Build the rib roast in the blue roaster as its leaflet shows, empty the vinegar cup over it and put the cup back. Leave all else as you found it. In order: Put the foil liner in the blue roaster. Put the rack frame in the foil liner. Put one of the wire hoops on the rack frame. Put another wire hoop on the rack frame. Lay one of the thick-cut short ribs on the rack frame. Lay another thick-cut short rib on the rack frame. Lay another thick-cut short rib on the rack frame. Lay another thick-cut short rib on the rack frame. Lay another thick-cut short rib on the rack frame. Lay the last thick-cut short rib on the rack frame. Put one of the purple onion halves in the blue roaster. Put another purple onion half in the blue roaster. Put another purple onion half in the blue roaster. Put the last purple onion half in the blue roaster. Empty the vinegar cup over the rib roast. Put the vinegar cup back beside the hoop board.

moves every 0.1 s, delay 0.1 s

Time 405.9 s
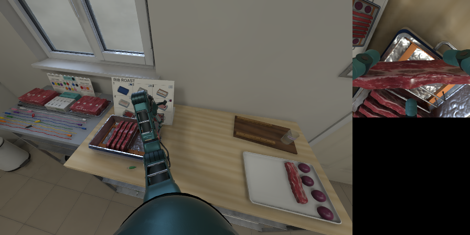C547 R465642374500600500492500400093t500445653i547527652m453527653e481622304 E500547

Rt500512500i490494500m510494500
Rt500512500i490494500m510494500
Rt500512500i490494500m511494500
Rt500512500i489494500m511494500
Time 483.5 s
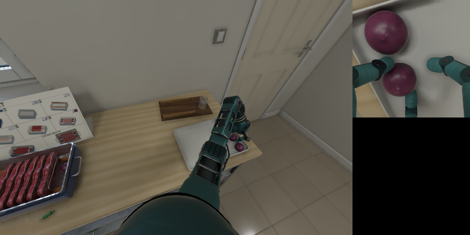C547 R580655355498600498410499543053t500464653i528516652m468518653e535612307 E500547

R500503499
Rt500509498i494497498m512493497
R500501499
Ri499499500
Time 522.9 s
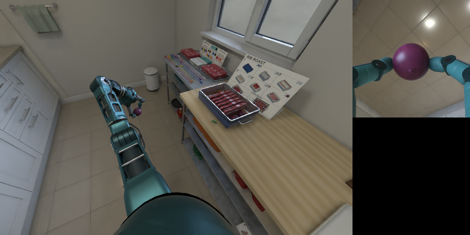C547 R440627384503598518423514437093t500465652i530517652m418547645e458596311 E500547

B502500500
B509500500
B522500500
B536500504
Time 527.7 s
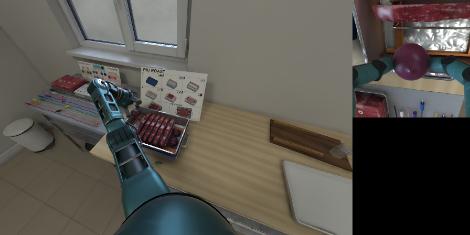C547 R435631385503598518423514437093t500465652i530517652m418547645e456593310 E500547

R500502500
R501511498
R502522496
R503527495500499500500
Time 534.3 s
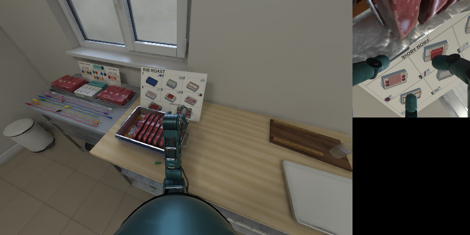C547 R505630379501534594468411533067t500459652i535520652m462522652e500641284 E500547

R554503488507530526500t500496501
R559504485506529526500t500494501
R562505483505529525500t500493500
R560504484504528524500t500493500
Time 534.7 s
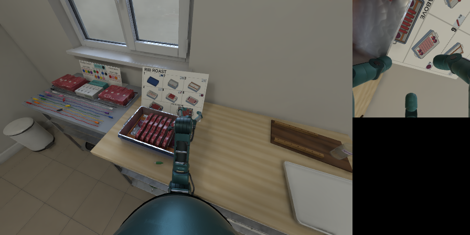C547 R522628376528529592515405526065t500462653i536521652m463521652e507641281 E500547

R560504485503529524500t500493501
R557504485502530525500t500493501
R550504486502529526500
R543499486503528526500t500501500
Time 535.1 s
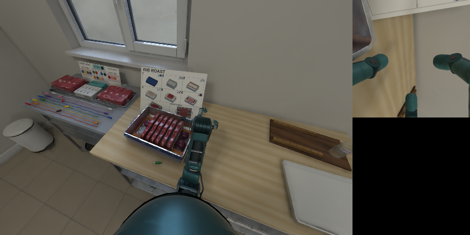C547 R546629368553543573563422500070t500455653i536521652m463521652e513640284 E500547

R540497484502528526500t500504500
R540496483501529527500
R542497483500530528500
R543498482498529528500
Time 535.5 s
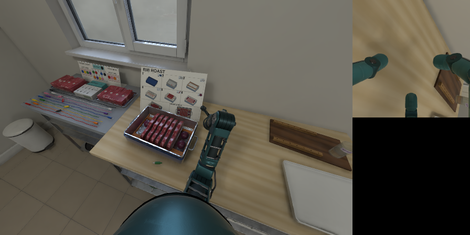C547 R564629361558564550581453467069t500457653i536521652m463521652e525634288 E500547

R543498481496529528500
R542498481494528528500
R541498482492527529500
R540498482490526529500
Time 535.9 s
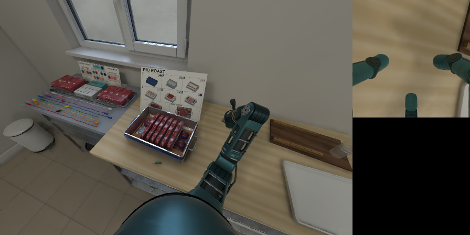C547 R582629352541588523573483434068t500457653i536521652m463521652e541623292 E500547

R538498482490524528500
R532499485491520523500
R524499488493516517500
R512500493496509509500
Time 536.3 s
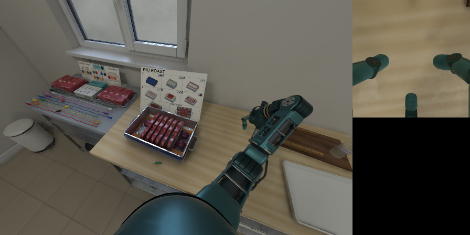C547 R597629344506600500549497413068t500457653i536521652m463521652e559605292 E500547

R503500498
hold
hold
hold
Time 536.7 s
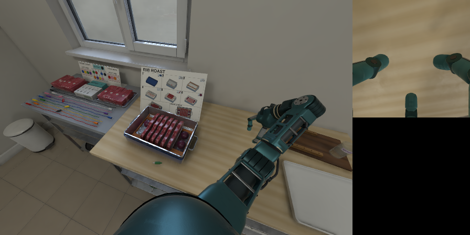C547 R600629342498600496542498409068t500457653i536521652m463521652e562600292 E500547

hold
B500500498
B498500492
B496500484
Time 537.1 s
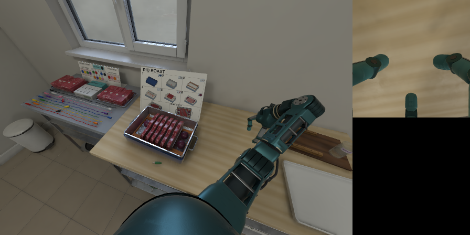C547 R600629342498600496543498410068t500457653i536521652m463521652e562600292 E500547

B494500476
R501500498 B492500469
B490500461
B488500453
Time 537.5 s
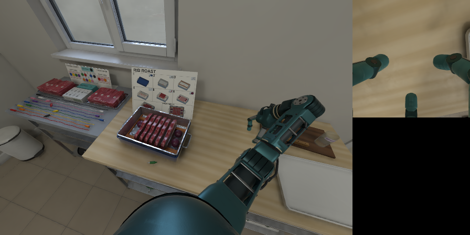C547 R600629342498600496543497410068t500457653i536521652m463521652e561600293 E500547

R500499499 B487501447
B485501440
R501499499 B484501436
B482501431
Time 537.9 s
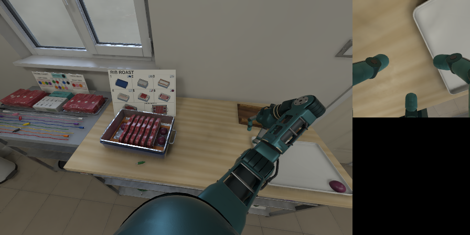C547 R600629342498600496543497410068t500457653i536521652m463521652e562600292 E500547

B481501426
R500500499 B481501422
B480502419
B479502417
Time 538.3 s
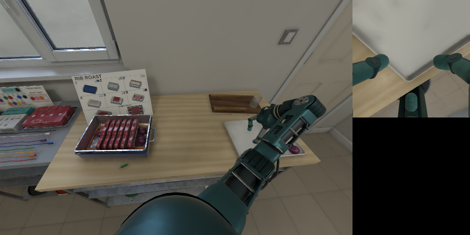C547 R600629342498600497543498410068t500457653i536521652m463521652e562600292 E500547

B479502418
B479502417
B480502417
B480502418
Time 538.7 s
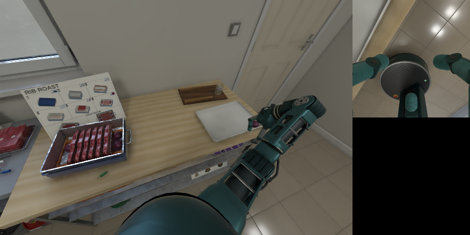C547 R600629342498600497543498410068t500457653i536521652m463521652e560600295 E500547

B480502420
B481502424
B482502428
B483502432
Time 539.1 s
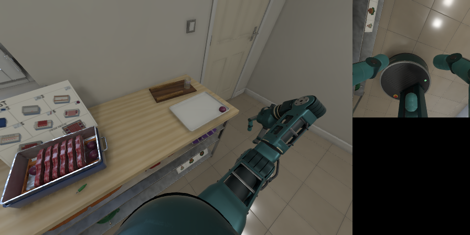C547 R600629342498600497543498410068t500457653i536521652m463521652e560600294 E500547

B484501437
R499500501 B485501442
B487501448
B489501454
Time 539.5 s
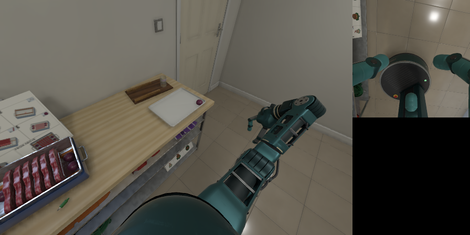C547 R600629342498600497543498410068t500457653i536521652m463521652e561600294 E500547

B491501461
R499500501 B493501469
B495501477
R499500501 B496501485
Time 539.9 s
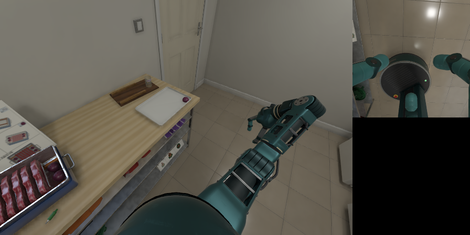C547 R600629342498600497543498410068t500457653i536521652m463521652e562600293 E500547

R498500501500500500500
hold
R499500501
hold
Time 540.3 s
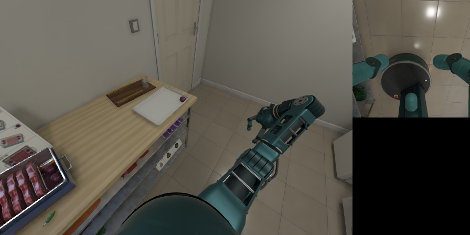C547 R600629342498600497543498410068t500457653i536521652m463521652e562601292 E500547

hold
hold
hold
hold
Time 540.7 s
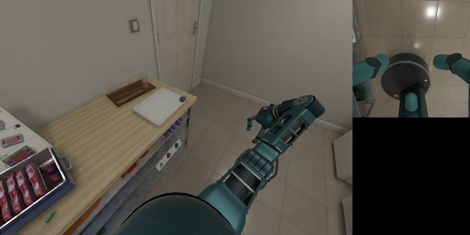C547 R600629342498600497543498410068t500457653i536521652m463521652e562601292 E500547

B501500500
B507500500
B519500500
B534500497
B547499492
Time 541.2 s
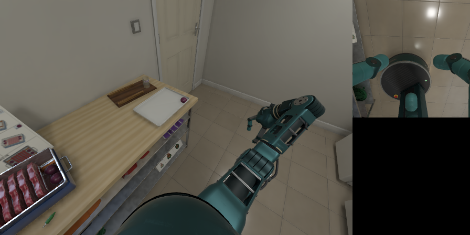C547 R600629343498600497543498410068t500457653i536521652m463521652e562601295 E500547

B556499491
B559499493
B558499495
B553499495
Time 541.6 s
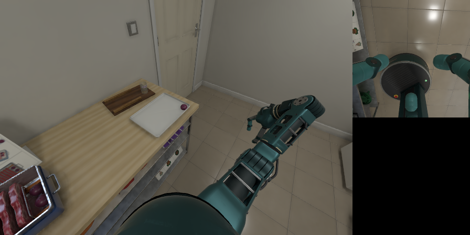C547 R600629342498600497543498410068t500457653i536521652m463521652e562601291 E500547

B544499496
B532499497
B517499498
B505499503
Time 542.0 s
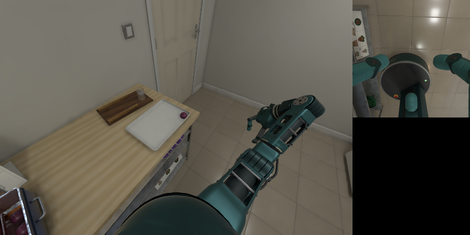C547 R600629342498600496543497410068t500457653i536521652m463521652e562600291 E500547

B502499515
B504499531
R498501503 B507499545
B509499556
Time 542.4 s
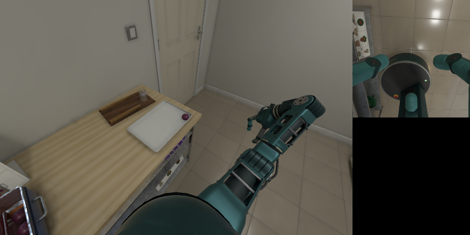C547 R600629343498600497543498410068t500457653i536521652m463521652e562601293 E500547

B511499565
R499499500 B513499571
B513500576
B513500577
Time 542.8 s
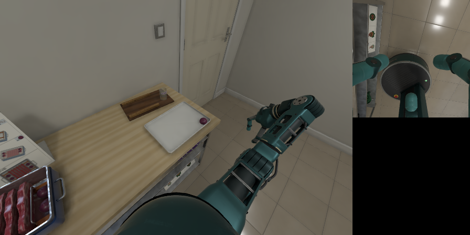C547 R599629343498600497543498410068t500457653i536521652m463521652e562601292 E500547

B513500575
B513500571
B511499565
B509499555
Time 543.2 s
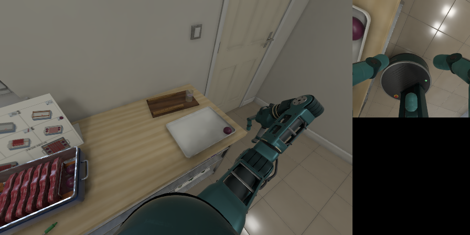C547 R599629343498600497543498410068t500457653i536521652m463521652e562600292 E500547

B508499543
B506499530
R501500499 B503499515
R502500498
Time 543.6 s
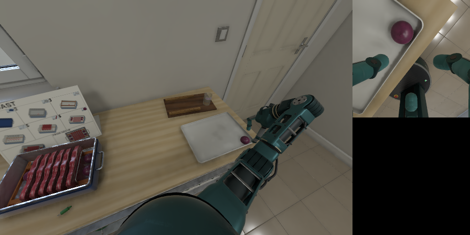C547 R600629343498600496543498410068t500457653i536521652m463521652e562600292 E500547

hold
hold
hold
hold
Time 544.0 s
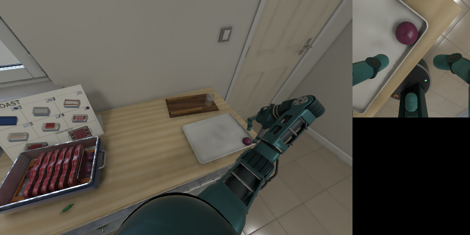C547 R600629342498600497543498410068t500457653i536521652m463521652e562600292 E500547

hold
hold
R500511504 B500500500
R500522508
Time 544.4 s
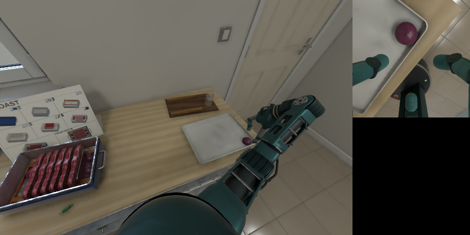C547 R600629342498600497543498410068t500457653i536521652m463521652e562600292 E500547

R500525509
R501520508
R500512505501500500500
hold
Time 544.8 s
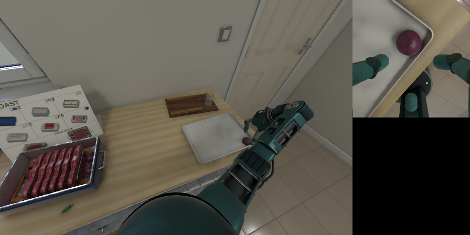C547 R600638346498600496543498410068t500457653i536521652m463521652e561602292 E500547

hold
hold
hold
hold
R499513500
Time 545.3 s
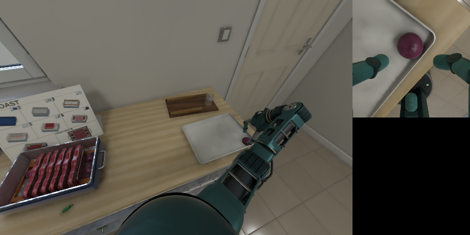C547 R600639346498600497543498410068t500457653i536521652m463521652e560603292 E500547

R498525500
R498527501
R500521501
R500520500
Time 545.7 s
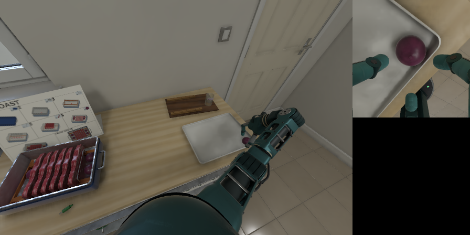C547 R600647346498600497543498410068t500457653i536521652m463521652e559606292 E500547

R500518500
R499511500
R498510500i502501502
Ri502501503
